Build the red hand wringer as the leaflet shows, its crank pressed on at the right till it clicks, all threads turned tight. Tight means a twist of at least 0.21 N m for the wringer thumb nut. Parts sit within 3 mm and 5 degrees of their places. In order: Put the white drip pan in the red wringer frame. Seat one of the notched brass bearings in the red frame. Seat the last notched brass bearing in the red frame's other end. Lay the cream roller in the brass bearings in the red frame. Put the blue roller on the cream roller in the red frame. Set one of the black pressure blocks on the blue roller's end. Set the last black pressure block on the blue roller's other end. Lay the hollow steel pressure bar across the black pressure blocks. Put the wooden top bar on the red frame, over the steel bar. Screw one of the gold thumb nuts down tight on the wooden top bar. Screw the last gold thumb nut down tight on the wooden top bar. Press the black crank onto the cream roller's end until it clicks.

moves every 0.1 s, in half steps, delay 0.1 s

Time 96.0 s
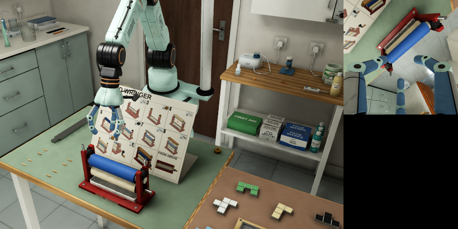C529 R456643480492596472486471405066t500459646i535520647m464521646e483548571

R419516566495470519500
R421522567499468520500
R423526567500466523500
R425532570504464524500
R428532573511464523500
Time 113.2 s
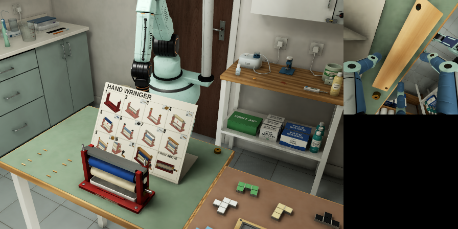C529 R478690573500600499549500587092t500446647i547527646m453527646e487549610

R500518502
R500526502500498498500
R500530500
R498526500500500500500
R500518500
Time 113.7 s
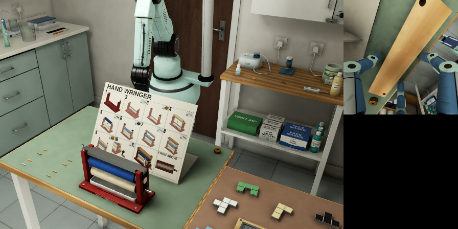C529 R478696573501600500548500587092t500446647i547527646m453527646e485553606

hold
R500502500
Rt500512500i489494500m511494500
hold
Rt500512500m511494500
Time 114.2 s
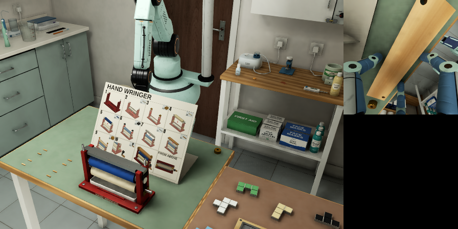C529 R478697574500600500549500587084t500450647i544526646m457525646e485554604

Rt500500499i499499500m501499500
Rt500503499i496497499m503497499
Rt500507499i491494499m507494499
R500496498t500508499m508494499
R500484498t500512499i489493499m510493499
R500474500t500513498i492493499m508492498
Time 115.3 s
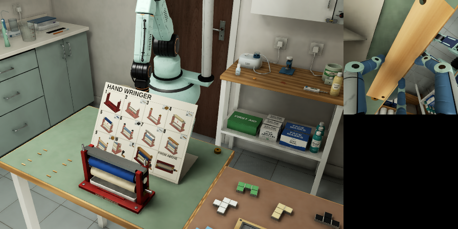C529 R478691574501600500549500587067t500455647i534522646m467522646e486550609

hold
hold
R500484500498500501500i498491499
R500466500495498505500
R500438500490496508500
R498414500485494509500i499491499m502490498
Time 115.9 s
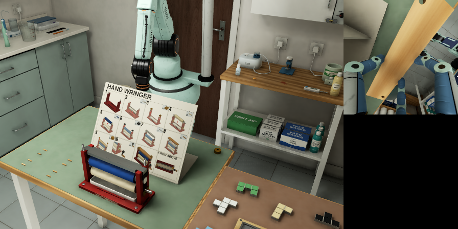C529 R478686573498600497548504588067t500454647i534521646m467521646e487547613

R498400501484492506500
R498396501484492506500
R500392500488498505500
R504392501493504504500
R502394499502506500500
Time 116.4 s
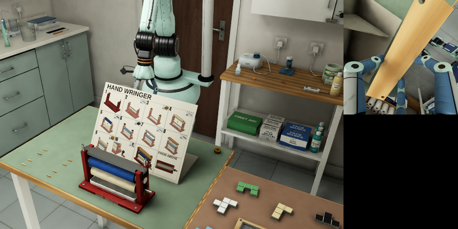C529 R478657573493598483543519588067t500453647i534520646m467520646e495535641

R500392498509506496500
R500396498515506491500
R499402498517504490500
R499422498515502491500
R499442498512500493500
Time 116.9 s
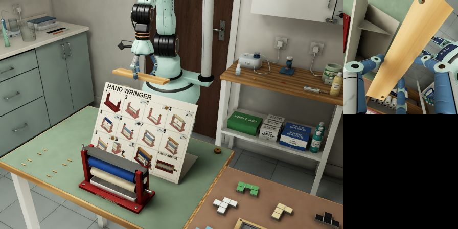C529 R478629574497600493548508587067t500453647i534520646m467520646e499533656

R499460498510500494500
R500474500507500496500
R500484500504500499500
hold
R500498500502500500500
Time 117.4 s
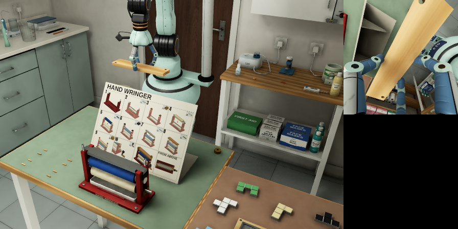C529 R478621574501600499548500588067t500453647i534520646m467520646e499533655

hold
hold
hold
hold
B504500500
B515498500
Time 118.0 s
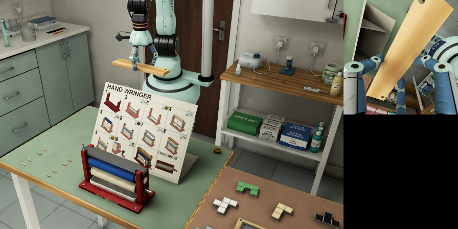C529 R478621574500600500548500588067t500453647i534520646m467520646e498533654

B530496500
B543495500
B552494500
B556493501
B555493501
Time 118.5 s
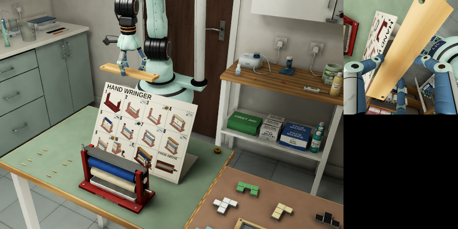C529 R466621557500600500548500588067t500453647i534520646m467520646e488533640

B548494500
B537495500
B523497500
hold
hold
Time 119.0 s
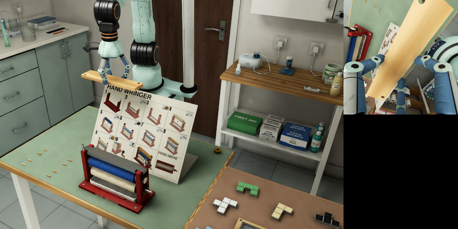C529 R454621539501600500548499588067t500453647i534520646m467520646e474533620

hold
hold
hold
hold
hold
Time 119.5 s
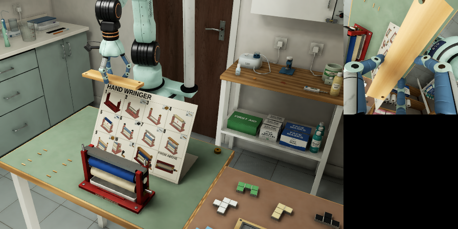C529 R454621540500600500548500588067t500453647i534520646m467520646e475533621

R502500500
R501502488498498501500
R503504470493496504500
R507512446488494505500
R511522424484494506500
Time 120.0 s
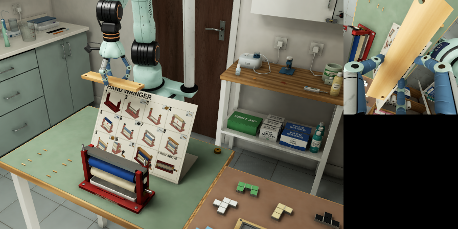C529 R455621536498600496546504589067t500453647i534520646m467520646e474534619

R512530410482492508500
R514532404482492508500
R514532403482494508500
R512532402484494506500
R512534402493500502500
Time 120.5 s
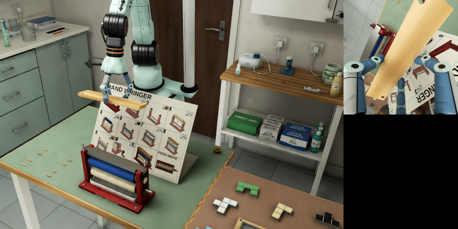C529 R458630510492598481540520590067t500453647i534520646m467520646e472536604

R510538402505504497500
R510544403512504495500
R513548406514506493500
R514548413514506493500
R514546421514504493500
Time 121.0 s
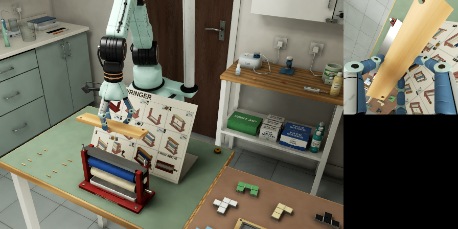C529 R462641484495599490543511589067t500453647i534520646m467520646e471549575

R512538437512504495500
R508530452509504496500
R506520468505504497500
R505514481503502497500
R502508490503500497500
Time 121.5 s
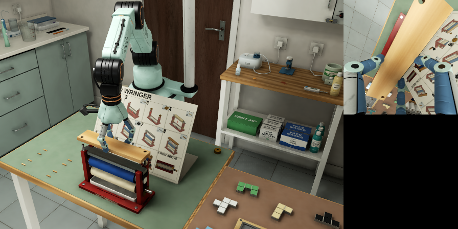C529 R465650470499600500547500588067t500453647i534520646m467520646e471566555

R500504494
R499502496
hold
hold
hold
R498504501500502500500
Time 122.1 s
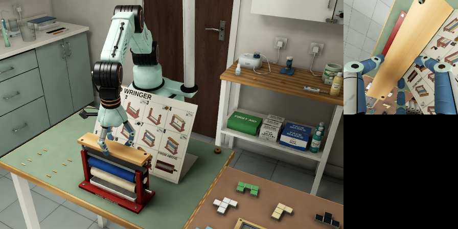C529 R465651469501600501547499589067t500453647i534520646m467520646e470569553

R497510503
R498514501
R500516500
R500524500
R500528500
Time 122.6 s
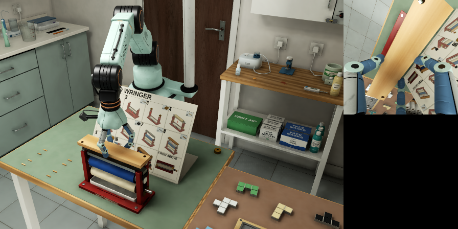C529 R464654469501600501547499588067t500453647i534520646m467520646e470570552

R500524500
R500516502
R500508500
hold
hold
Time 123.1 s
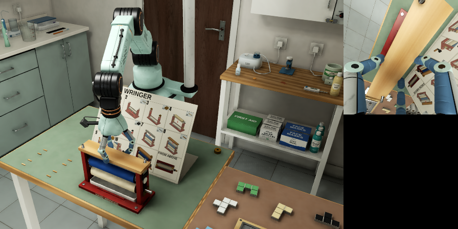C529 R464659469501600501547499588067t500453647i534520646m467520646e470571551

hold
Rt500507499i500496499m501496499
Rt500501500i499500500m501500500
Rt500498500i502501500m498501500
Rt500496500i504502500m496502500
Rt500493500i510505500m489505500
Rt500493500i510505500m489505500
Rt500499500i507503501m492503501
Rt500502500
